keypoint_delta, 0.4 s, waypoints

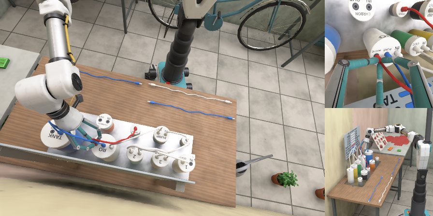R -181 696 131, 28 93 -25, 70 -38 -61, 6, tips 0 -7 198, 8 8 199, -7 7 199. Base. Camera 909, 12 92 38, 99 -13 0

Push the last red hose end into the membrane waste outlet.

R496519501495503508507497497t500516494i477483489m520485490 B500501500
